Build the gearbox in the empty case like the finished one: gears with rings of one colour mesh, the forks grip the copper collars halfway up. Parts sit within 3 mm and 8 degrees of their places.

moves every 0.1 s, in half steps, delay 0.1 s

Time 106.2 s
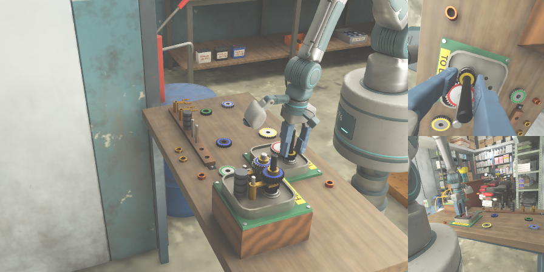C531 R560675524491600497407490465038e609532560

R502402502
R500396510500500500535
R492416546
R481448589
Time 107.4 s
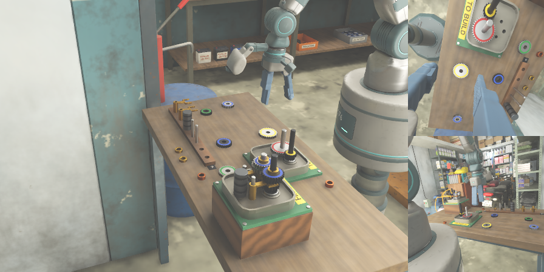C531 R548660569492600496407491465073e609523588

R497614522
R500600512
R504572504
R504544502
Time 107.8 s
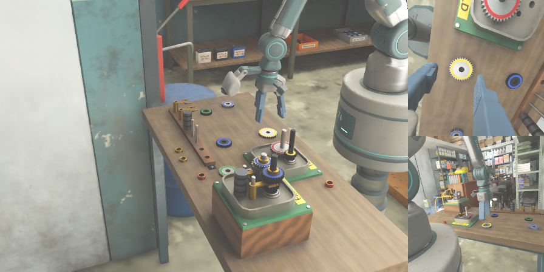C531 R547682573492600496407491465073e594534586

R502518500
R502506502
hold
hold
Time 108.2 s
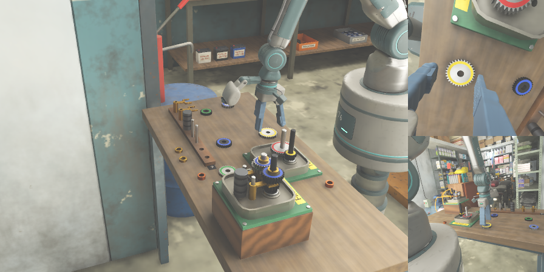C531 R547686574492600497407491465073e592536585

hold
hold
hold
R502496498
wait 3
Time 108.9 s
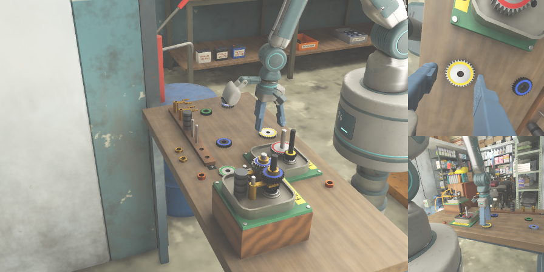C531 R547686573491600497407491465073e592536585

R502510500
R504520500
R504528500
R504528502500500500493
R504520502
